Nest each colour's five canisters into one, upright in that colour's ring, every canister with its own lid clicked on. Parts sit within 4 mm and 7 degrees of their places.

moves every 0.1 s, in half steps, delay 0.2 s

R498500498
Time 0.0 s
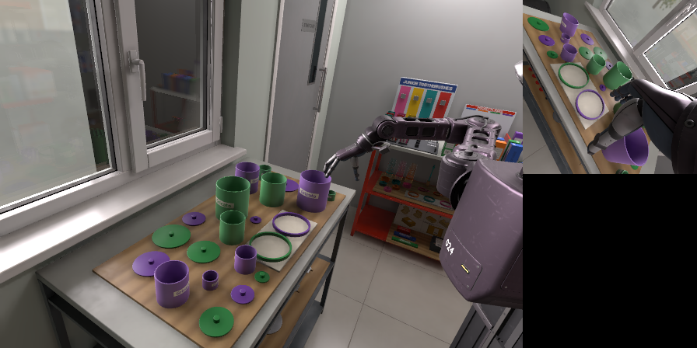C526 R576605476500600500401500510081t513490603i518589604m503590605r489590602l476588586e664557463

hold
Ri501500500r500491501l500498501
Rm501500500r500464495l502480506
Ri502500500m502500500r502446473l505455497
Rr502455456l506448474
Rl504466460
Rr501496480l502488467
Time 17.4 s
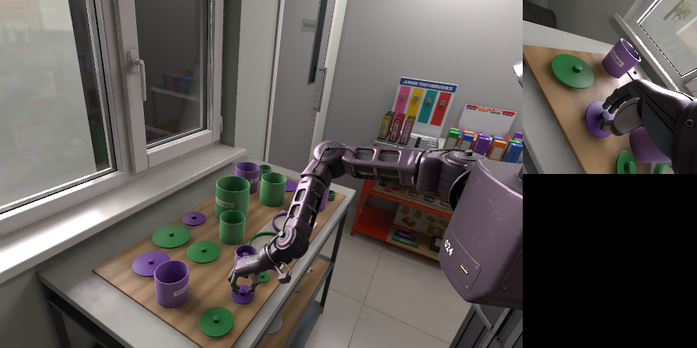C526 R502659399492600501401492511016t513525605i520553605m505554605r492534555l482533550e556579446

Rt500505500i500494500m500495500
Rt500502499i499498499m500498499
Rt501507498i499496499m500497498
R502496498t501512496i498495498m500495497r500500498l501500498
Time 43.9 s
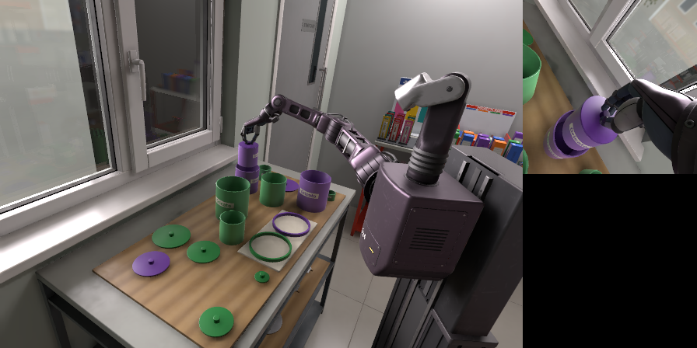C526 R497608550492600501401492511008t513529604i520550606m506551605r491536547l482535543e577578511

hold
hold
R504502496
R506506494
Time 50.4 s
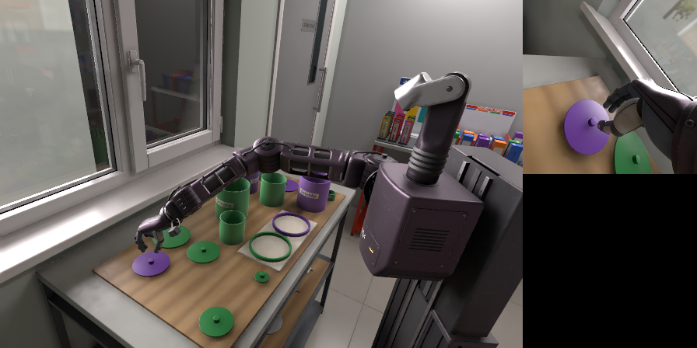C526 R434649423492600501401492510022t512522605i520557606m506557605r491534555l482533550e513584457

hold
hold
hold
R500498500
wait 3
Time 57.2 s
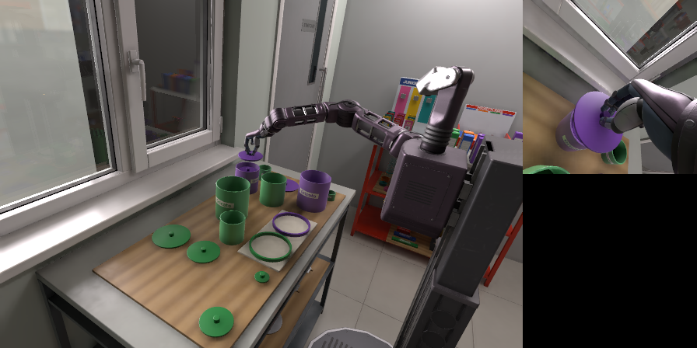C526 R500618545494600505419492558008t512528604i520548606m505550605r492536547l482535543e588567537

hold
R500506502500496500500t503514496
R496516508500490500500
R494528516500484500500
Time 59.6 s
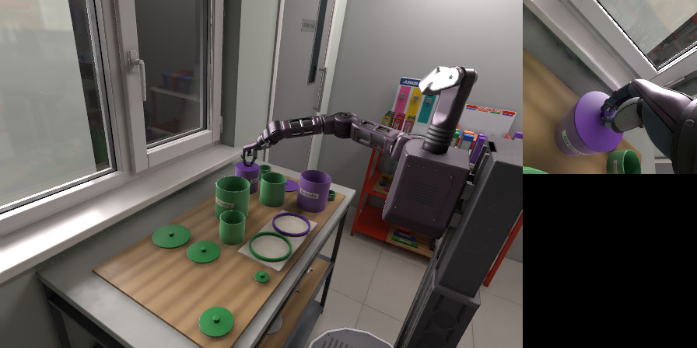C526 R498633549492600504411492544008t512530604i521548606m506551606r492536547l482535543e587579538

hold
hold
R494542504e498510498
R494534504e496504498
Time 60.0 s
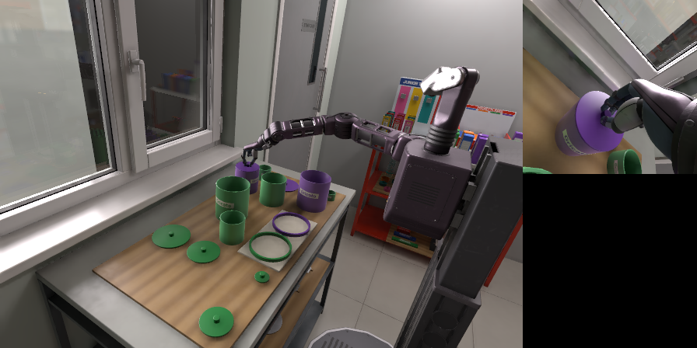C526 R498633549492600503411491544007t512530604i521549606m505552606r492536547l482535543e587580538

R494516504
R496492502
R500460502
R504422498
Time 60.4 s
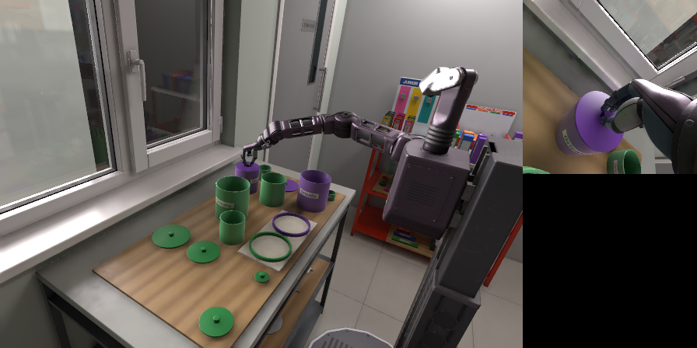C526 R498633549493600503410492544008t512529604i521548606m505551605r492536547l482535543e587579537

R514390492502496502500
R524380488500494500500e526438507
R534384485500488500500e538440513
R544394481500484500500e548444517
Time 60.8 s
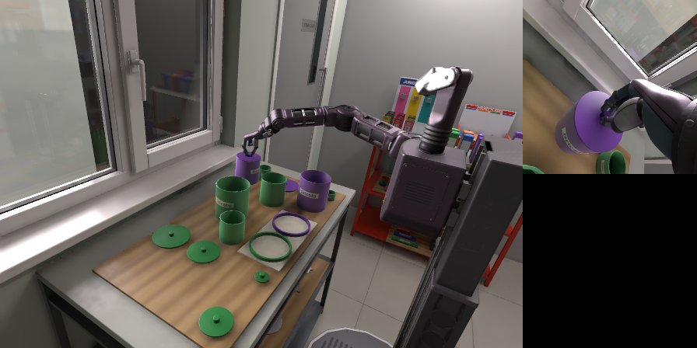C526 R499619549493600504410492542008t512529604i521548606m505550605r492536547l482535543e590572539

R558410477500478500500e561458525
R569426473500472500500e569466529
R579444470500466500500
R583460468500462500500
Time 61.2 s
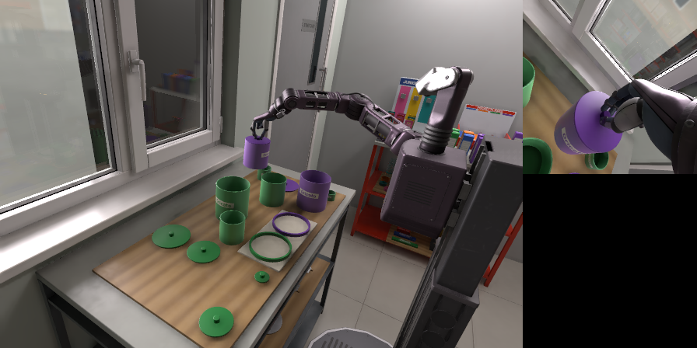C526 R508599546492600503405492531008t512529604i521548606m505550605r492536547l482535543e599561542

R585474468500460498500
R583484468500460498500
R583490468498458498500
R581490468498458500500
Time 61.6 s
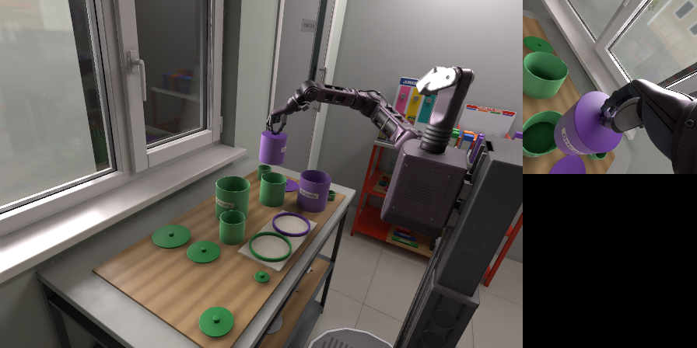C526 R524592541492600501401492506008t512529604i521548606m505550605r492536547l482535543e615559549

R581492468498458500500t501514495i498493498e568516515
R585494466500458498500
R587498466500458498500
R587500466500460500500
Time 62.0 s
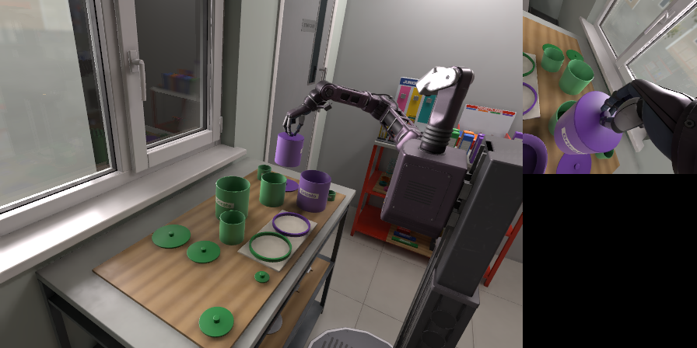C526 R540591535492600499403492478008t512529604i520548606m505550605r492536547l482535543e628563553

R583508468498464500500
R575512470498470498500
R562516475498476498500
R548516479500482498500
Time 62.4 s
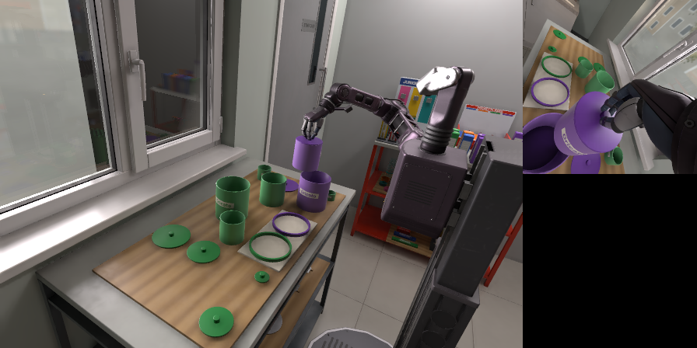C526 R557592529492600497411492454008t512529604i520548606m505550605r492536547l482535543e641568555

R530514487500488498500
R516510492
hold
hold
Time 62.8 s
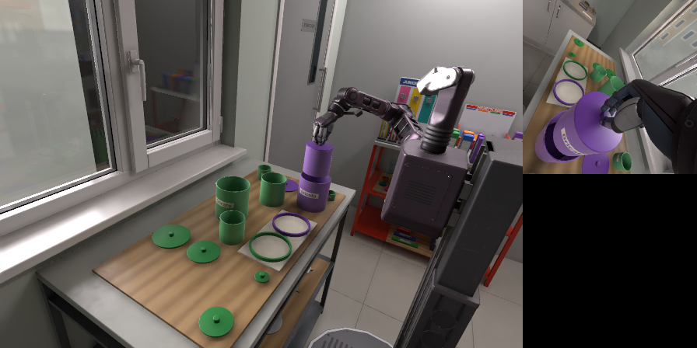C526 R566595526494600496417492445008t512529604i520548606m505550605r492536547l482535543e649571555

hold
Rt500514495m500494498
hold
hold
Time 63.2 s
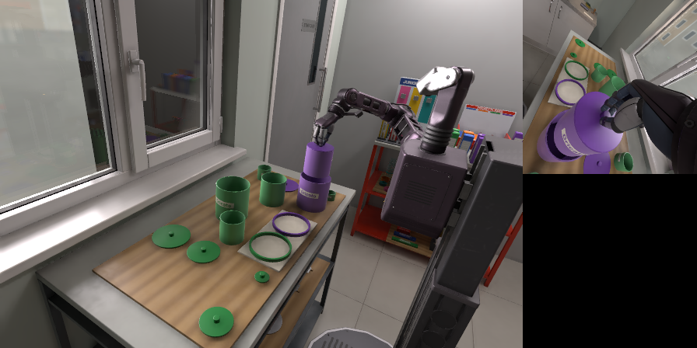C526 R566595526494600496417493444008t512529604i520548606m505550605r492536547l482535543e649572555

hold
hold
hold
hold
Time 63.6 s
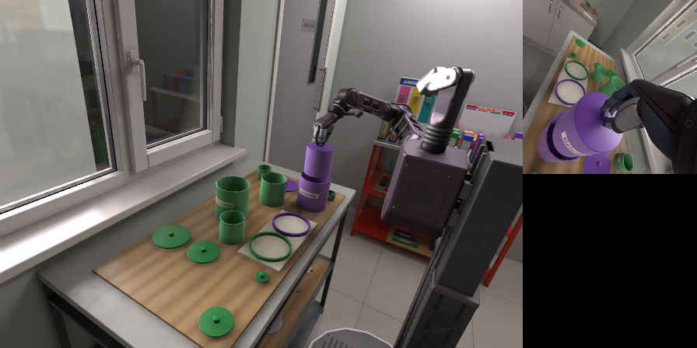C526 R566595526494600496417493445008t511529604i520548606m505551606r492536547l482535543e649572555

hold
hold
hold
hold
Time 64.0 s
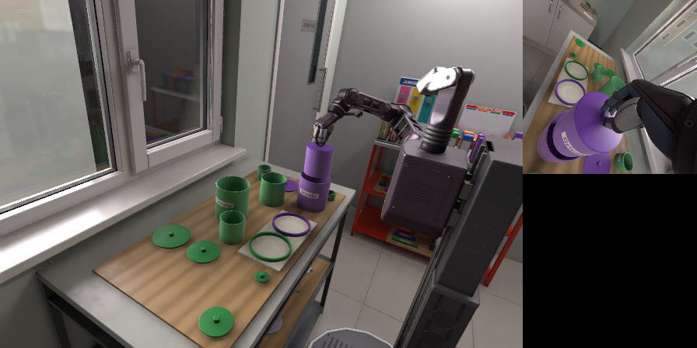C526 R566595526494600496417493445008t511529604i520548606m505551606r492536547l482535543e649572555

Rt502514495m500492496
hold
hold
hold
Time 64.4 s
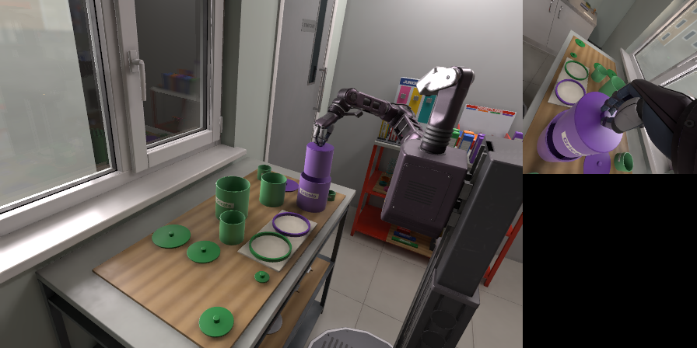C526 R566595526494600496417493445008t511529604i520548606m505551606r492536547l482535543e649572555

hold
R502504494
R504510492
R504514492
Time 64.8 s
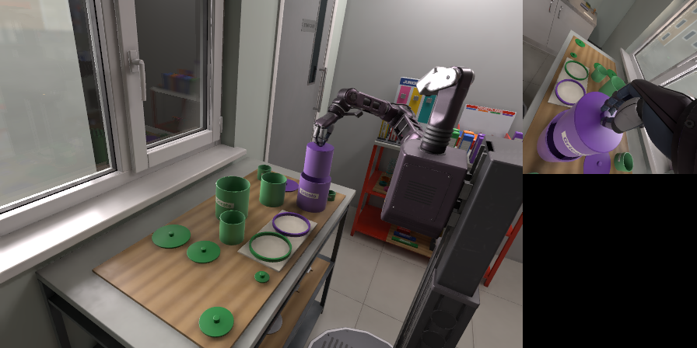C526 R566595526494600496417493445008t511529604i520548606m505551606r492536547l482535543e649572555

R502514494
R502524496
R500538496
R500558498e514514500
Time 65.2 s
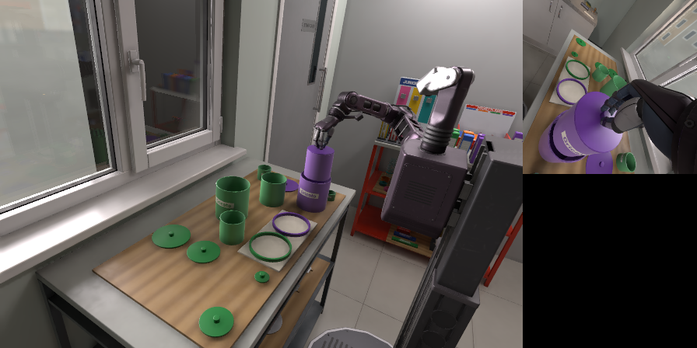C526 R567598525494600496417492445008t511529604i520548606m505551606r492536547l482535543e650573555

R500572498t503514495e514518500
R502582498e512522500
R502586496e506524500
R500582498
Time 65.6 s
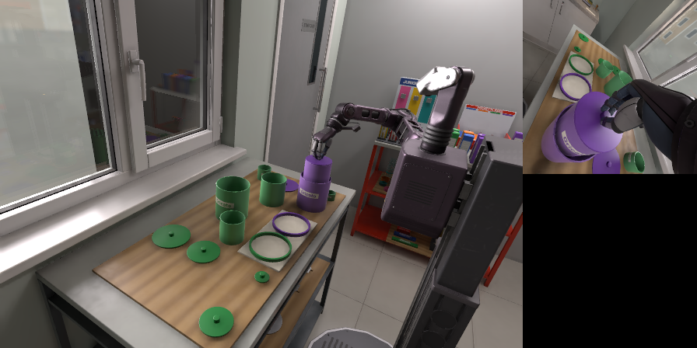C526 R567611525494600496417492445008t511529604i520548606m505551606r492536547l482535543e652576555

R500574498
R500556498
R502540496
R502522496
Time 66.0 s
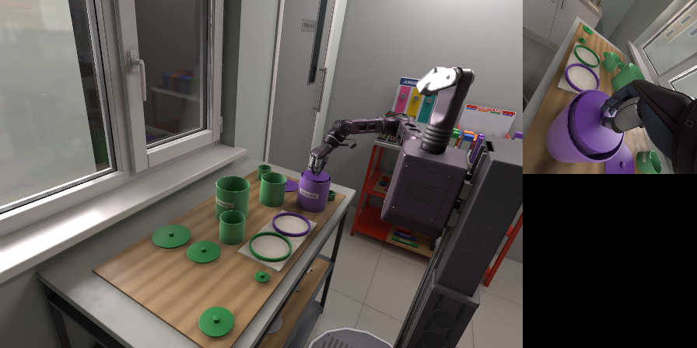C526 R567627525494600495417493444008t512529604i520548606m505551606r492536547l482535543e652580555

R502514498t502511497i499495498m500495498
R500508498t500504499i500498499m500498499
R500504498t500499500i500501500m500501500
Rt500497500i500503500m500503500
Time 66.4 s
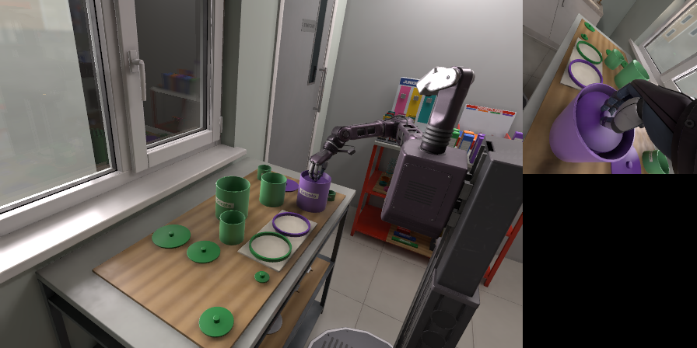C526 R567632525494600496417492445008t512529604i521549606m505551606r492536547l482535543e652582555

Rt500495500i500505500m500505500
Rt500495500
Rt500495500i499503500m500502500
Rt500495501
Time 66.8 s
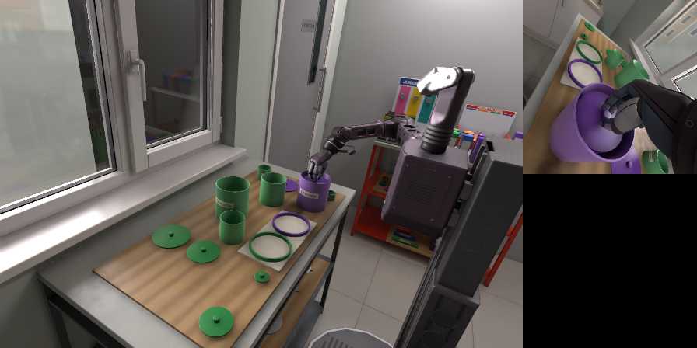C526 R567632525494600496417492445013t512528604i521552606m505555606r492536547l482535543e652582555

Rt500494501
hold
Rt500494501
Rt500494501
Rt500494501
Rt500493501
R502494498
R502480498
R498460500t500495501i500504500m500501500r500498502l500500502
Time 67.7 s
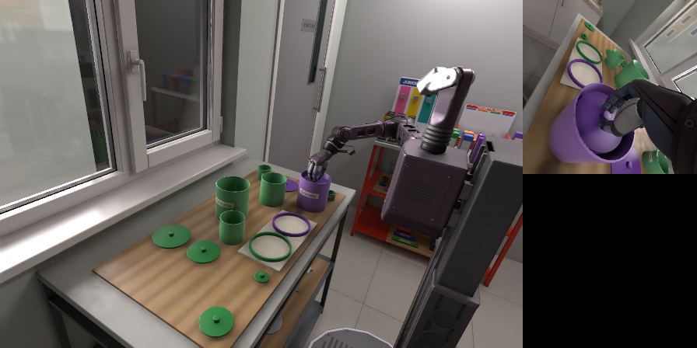C526 R567632525494600496417492445018t512524604i520554606m505556606r492536547l482535543e652582555

R494438504t500501500i500503500r500499503l500499503
R482438522t501503500r500498506l501498505
R467456549l500499503
R451484575r500500502l500500503e460492507
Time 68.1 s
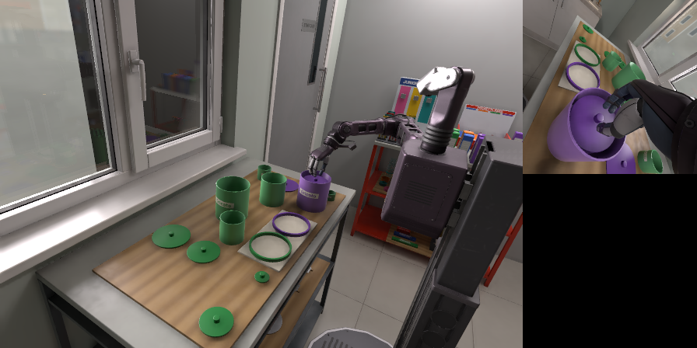C526 R567625526494600496417492445026t512518605i520557606m505556606r492535549l481534544e652581555

R440506589r500500502l500500501e444496507
R438524593t500501500l501500501e438500505
R438538593l501500501
R442552591r500500502
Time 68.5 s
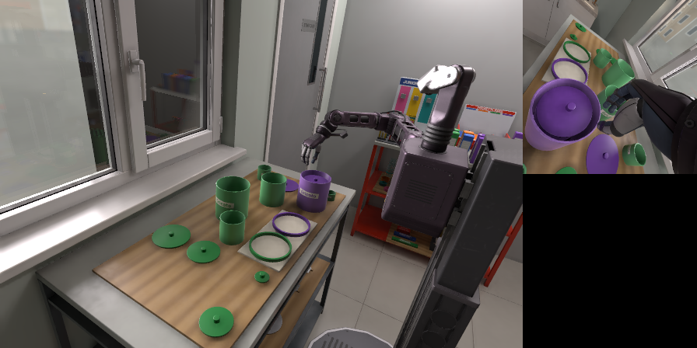C526 R559620539494600495417492444023t513521605i520557606m505557606r492534553l481533548e645579556

R448568579l500500501
R457584565
R469594545502500502500
R483588526
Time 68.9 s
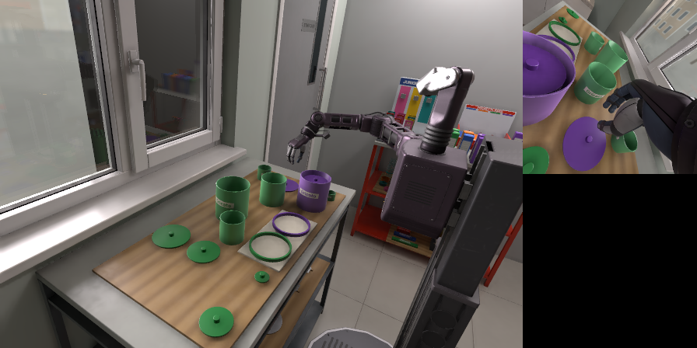C526 R547630557494600495417492444022t513522605i520557606m505557606r492534555l482533549e630583556

R492566512
R498536502
R500516498
hold
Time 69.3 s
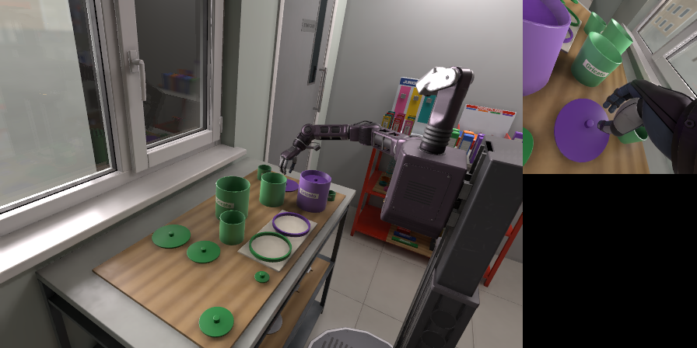C526 R542646564494600495417492444022t513522605i520557606m505557606r492534556l482533550e622592554

R502498498
hold
R502500496
R502512494e498498500
R502526494
